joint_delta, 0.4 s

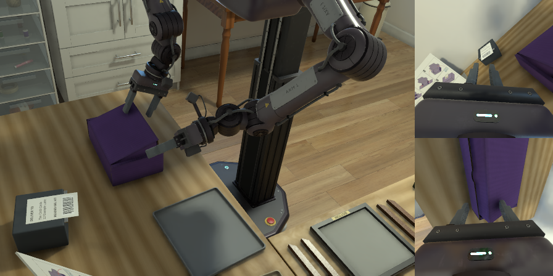R joints 91 -5 -126 93 -57 -28 97, 448 44 901, 44 1 -90, 90 1 44, 71. L joints 44 73 -106 107 51 -20 21, 516 316 972, 96 -10 -26, -26 -69 -68, 24. Torso joints 842. Base. Camera 788 1008 1623, -41 -66 -63, -88 48 7

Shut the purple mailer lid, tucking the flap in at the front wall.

R465493482471524493482499 L535485510436436538388500 B500500500
